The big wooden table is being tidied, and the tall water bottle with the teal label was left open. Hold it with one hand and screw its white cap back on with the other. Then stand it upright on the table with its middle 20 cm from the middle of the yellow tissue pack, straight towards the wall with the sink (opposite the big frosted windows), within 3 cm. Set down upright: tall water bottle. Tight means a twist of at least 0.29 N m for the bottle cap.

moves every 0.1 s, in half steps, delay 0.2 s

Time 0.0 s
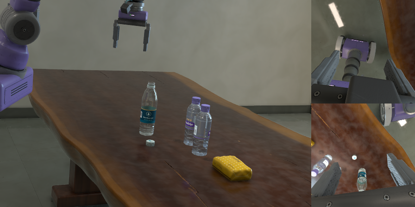C514 R483565681500600500400500510094e420475656 L369567763500600500599500490094e318484715

hold
Le505498495
Le516494486
Le524492482
Le524494480
Le524494480
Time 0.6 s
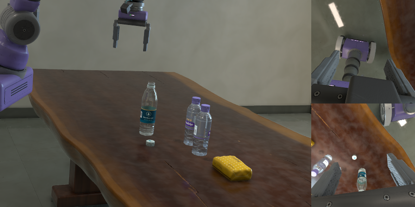C514 R483565681500600500400500510094e420475656 L369567763500600500599500490094e321483712

Le526496480
R501502504500500500460 L506504500502502499493e522496481
R504506514500500500460 L519516497510508494500e510494486
R510512525500498500464 L537530496515514490500e505494489
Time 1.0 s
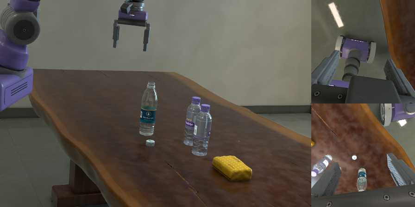C514 R483565682500600500400500510080e420475656 L370567763501600501599499489087e326482708

R513522541 L556546493521518485500e513498489
R518528555 L571560491526522482500
R522532564500498500500 L580566487528522483500
R522536569 L583568486526522482500
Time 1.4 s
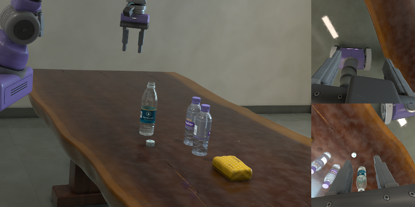C514 R486570690500600500400500509044e426477661 L381577762512598515597492475087e330482706

R524536571500498500500 L585568484526522480500
R523536573 L585568484526522480500
R521536572 L583566484526522482500
R522536570501498498500 L583566484526522482500
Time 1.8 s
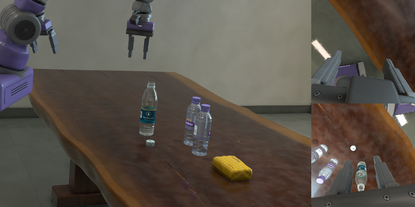C514 R491578706500600499400500507044e436483670 L400592759529591531589486457087e342487705

R524536571 L585566484528524481500
R524536571502498501500 L583566484528524481500
R524536571502498501500 L584566482526522480500
R524536571 L586566482526522482500
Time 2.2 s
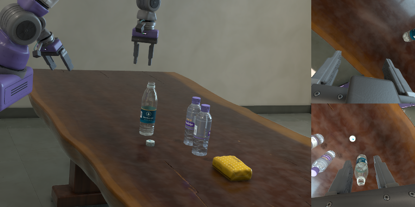C514 R496586722500600500400500506044e444492681 L418607755547578541578485439087e361499700

R521536572500498500500 L584566482526522482500
R522534570 L584566482526522480500
R523534567501498498500 L584564482528522481500
R519530559501498498500 L580560483528522483500
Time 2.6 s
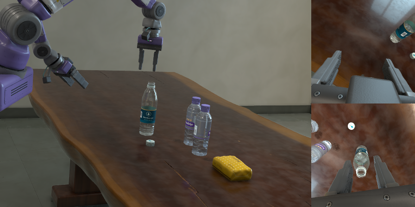C514 R501593738499600500400499505044e450504693 L437622751564562545565488425087e378520693

R515524550 L571554482526522482500
R512518539502498501500 L556542486524520482500e512588508
R507514527 L539528488521518485500e499558527
R506508516 L522516494513512489500e496536522
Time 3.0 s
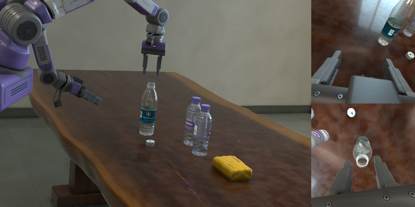C514 R505599749499600500400499503044e453515701 L452633747578544544550497414087e384543690

R502502507 Le499520510
hold
L500498500500500500500
L500500500
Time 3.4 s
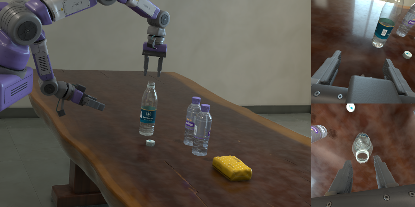C514 R505600751500600500400500503044e454518702 L455635746583537542546500411087e384548693

R500506500
R502516501
R502530501498500499497
R502540501500500500496
R501542502
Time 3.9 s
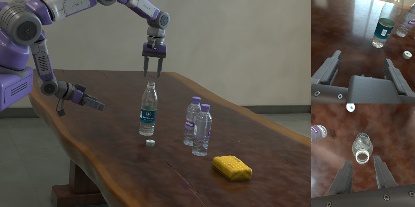C514 R506604751500600500400500503044e454520703 L455635746583538542546500411087e384547693

R500532500500500500497
R499520502
R500508500501500498497
hold
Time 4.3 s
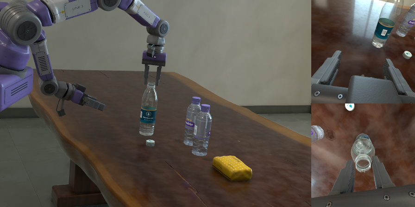C514 R506611751500600500400500503037e455523704 L455635746582538542546500411087e384547693

R500498500500500500497
hold
R499500502500500500497
hold
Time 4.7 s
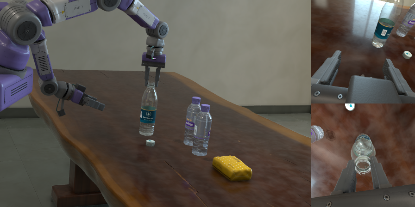C514 R506611751500600500400500503031e455523704 L455635746583538542546500411087e384547693

R500500500500500500497
hold
hold
R498494499500498500496
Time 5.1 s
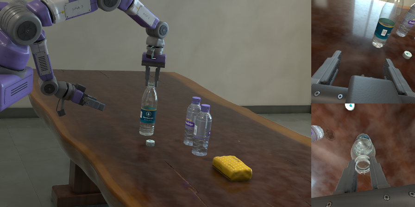C514 R506611751500600500400500503028e455523704 L455635746583538542546500411087e384547693

R494480500500492500509
R475468501500488500500
R441472502500484500500
R414482503500482500500
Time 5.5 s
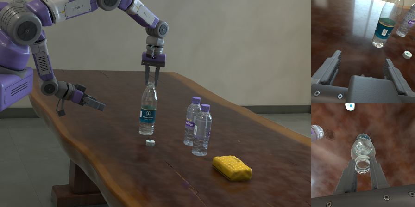C514 R505609751500600500400500499028e454519703 L455635746582538542546500411087e384547693

R402490502499482502500
R400496501499482502500
R402498502499482502500
R412502503499480502500
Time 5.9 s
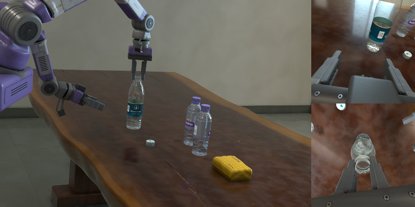C514 R486606752500600500401500486028e446506701 L455635746583538542546500411087e384548693

R431514502499480502500
R454522502500484500500
R477524500500486500500
R492520500500490500521
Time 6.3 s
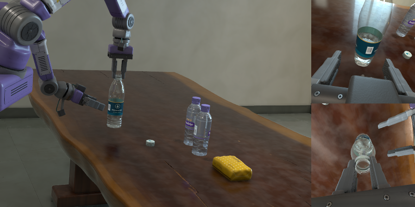C514 R469608752500600500404500472028e442501701 L455635746583538542546500411087e384548693

hold
hold
hold
hold
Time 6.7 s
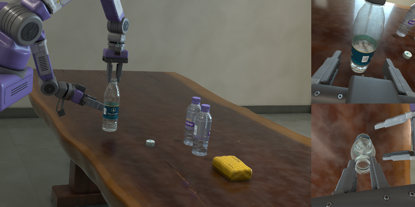C514 R467611753500600501406500466041e442502702 L455635746583538542546500411087e384547693

hold
hold
hold
R502484499500492500500 L512502508
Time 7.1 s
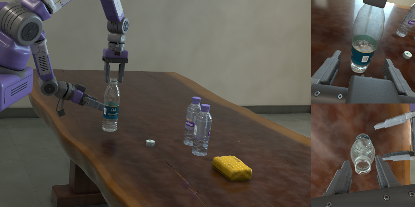C514 R467611752500600501406500466049e442502702 L455635746583538542546500411087e384547693

R505464497500482500500 L525504513
R521450483500476500500 L540506521
R538452467498472499500 L554508530500500500497
R557490453500470500500 L556508530
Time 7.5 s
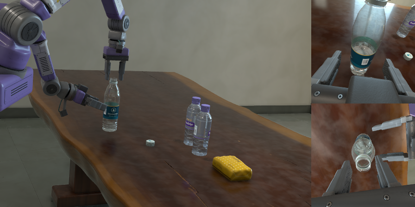C514 R468606752500600501409500458049e442499698 L459636748583538542546500411087e383551695

R567534446499470502500 L549508526
R564564447499470502500 L538506521
R559578452500470500500 L525504513
R554580455501470498500 L510500507500500500497
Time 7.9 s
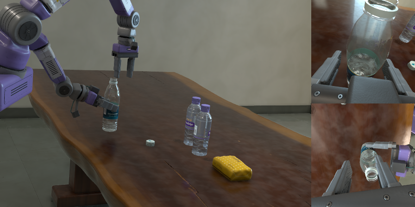C514 R482609740499600500423499436049e449502693 L471638755583538542546500411084e381561699

R554580455501470498500
R555582453500468500500 L500500500500500500497
R555582453500468500500
R556580455501470498500 L500500500500500500497
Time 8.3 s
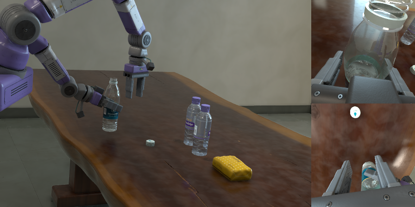C514 R493625731500600500437500422049e459515691 L472638756583538542546500411078e381563700

R554578457501470498500
R549572460500470500500 L501500498500500500497
R541560466500472500500
R530542475501476498500 L500500500500500500497
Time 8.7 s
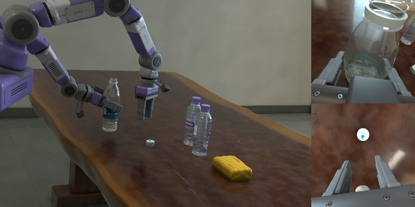C514 R506644720499600500460499408049e467531686 L473638756583538542546500411072e381563700

R519526484501480498500
R508512494 L499500502500500500497
R502504499500496500500
L500500500
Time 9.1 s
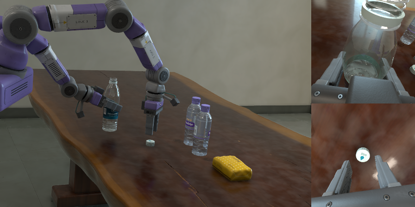C514 R510651716500600500474500404049e469539684 L473638756582538542546500411068e381563700

L500500500500500500497
R500502500
R500512500
R500524500
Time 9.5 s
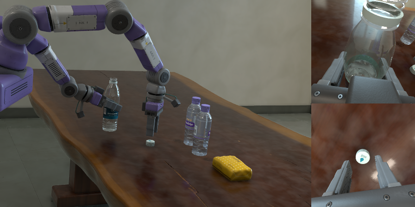C514 R510651716500600500474500403049e469539684 L473638756582538542546500411065e381563700

R499536502
R499542502 L500500500500500500497
R498538501 L500500500500500500509
R500526500 L500500500500500500497
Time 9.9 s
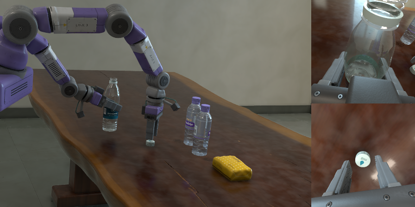C514 R510657716500600500474500403049e470546685 L473638756582538542546500411064e381563700

R500512500
hold
L500500500501500498509
R500500500500500500495
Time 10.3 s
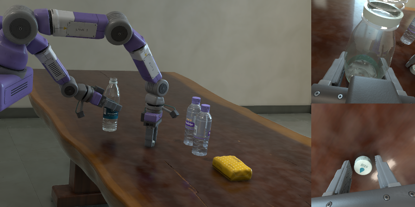C514 R510662717500600500474500403049e470549685 L473638756582538542546500411064e381563700

L500500500500500500497
hold
hold
R500500500500500500495 L500500500500500500509
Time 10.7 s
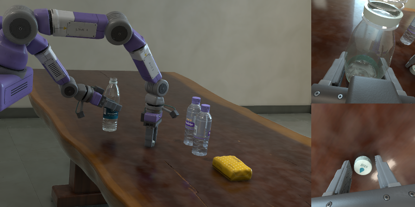C514 R510662716500600500474500403044e470549685 L473638756583537542546500411064e381563700

L500500500500500500497
R500500500500500500495
hold
R500500500500500500495
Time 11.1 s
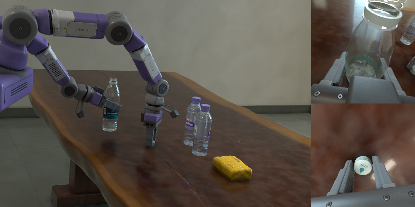C514 R510662716500600500474500403034e470549685 L473638756583537542546500411061e381563700

hold
R500496500
R498484501500492500500
R495470505500484500495
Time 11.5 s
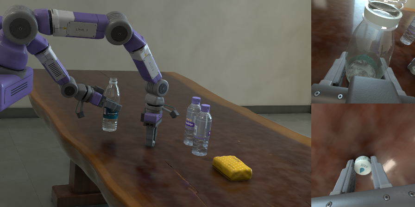C514 R510662716500600500474500403032e470548685 L473638756583537542546500411061e381563700

R486448513500476500500
R473432522500470500500
R465422530500468500500
R459418534499468502500
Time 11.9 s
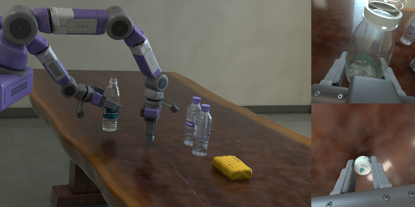C514 R508653718500600500489500401032e469538685 L473638756583537542546500411061e381563700

R456418538499468502500
R454420537500470500500
R454420539500468500500
R454420539499468502500
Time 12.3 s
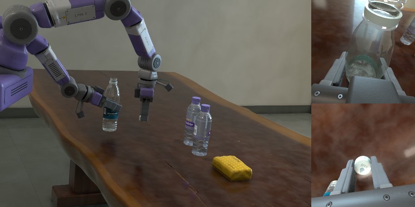C514 R498633727500600500516500401032e464521686 L473638756583537542546500411061e381563700

R454420539499468502500
R454420537500468500500
R454420539500468500500
R454422539499470502500
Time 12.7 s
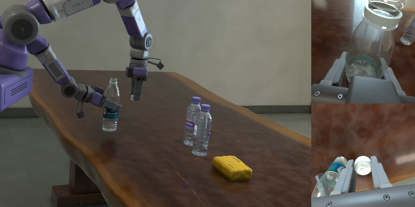C514 R488617735500600500537500407032e457509686 L473638756583537542546500411061e381563700

R448432544499470502500
R443446548500468500500
R443472548500468500500
R449496542499470502500
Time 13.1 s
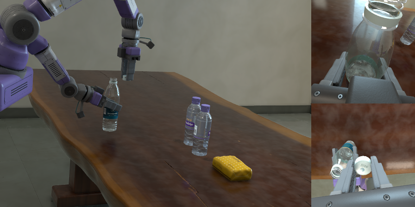C514 R476600745500600500561500421032e451501687 L473638756583537542546500411061e381563700

R464510532499474502500
R478512519500480500500
R490508507
R497502503500496500500
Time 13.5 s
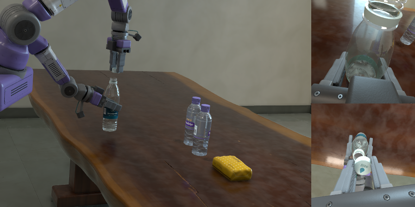C514 R468600752500600500574500433032e450503691 L473638756583537542546500411061e381563700

hold
R500500500
R500504500
R500516500
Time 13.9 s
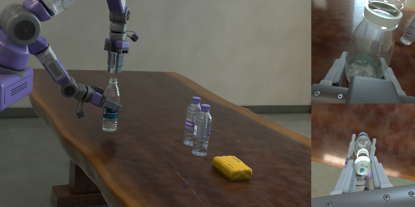C514 R467601753500600500577500436032e451503691 L473638756583537542546500411061e381563700

R500530500
R500536500
R500534500
R500518500
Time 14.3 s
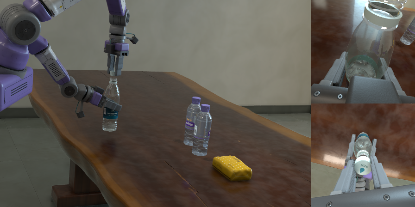C514 R467605753500600499576500435032e452506693 L473638756583537542546500411061e381563700

R498508499 L500500500
hold
R501508498
R501508498500508500500
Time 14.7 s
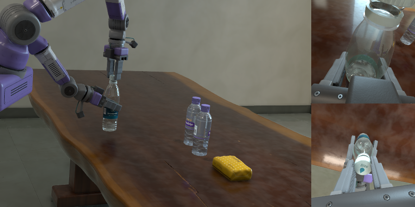C514 R467608753500600500576500436032e452506693 L473638756583537542546499411061e381563700

R501508498500546500500
R501508498500586500500
R501508498500606500500e491496510
R501508498499610502500
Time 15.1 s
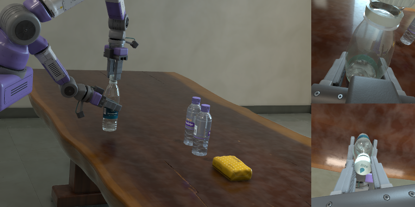C514 R467608753500600500551500414032e451505694 L473638756583537542546500411061e381563700

R501508498499610502500
R501508498498610499500
R500508500498610499500
R501508498500610500500
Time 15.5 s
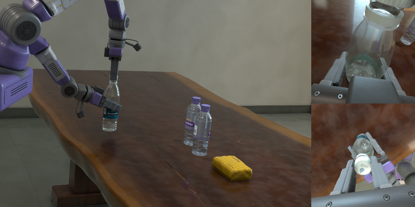C514 R467608753500600500481500402032e448503697 L473638756583537542546500411061e381563700

R501508498500610500500
R501508498499610502500
R500506500500610500500
R500506500498610499500
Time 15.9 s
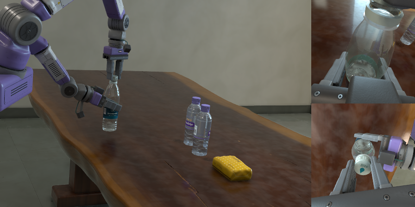C514 R467608753500600501410500456032e444502700 L473638756583537542546500411061e381563700

R500506500499610502500
R501506498500610500500
R501506498500608500500
R500506500500608500500
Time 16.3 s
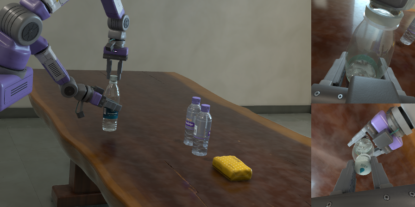C514 R467608753500600500404500527032e440500703 L473638756583537542546500411061e381563700

R500506500500610500500
R500506500500610500500
R500506500500610500500
R500504500500610500500
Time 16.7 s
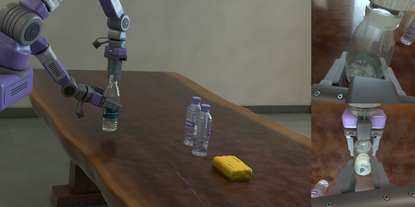C514 R467608753500600501454500589032e435499707 L473638756583537542546500411061e381563700

R500504500500610500500
R500504500500610500500
R500504500500610500500
R500504500500610500500
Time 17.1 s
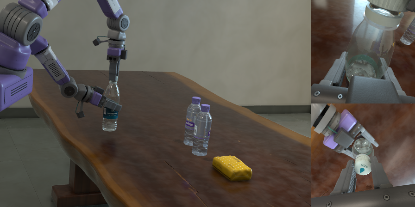C514 R467608753500600500544500590032e430499711 L473638756583537542546500411061e381563700

R500504500500610500500
R500504500500610500500e480508521
R500504500500610500500
R500504500500602500511
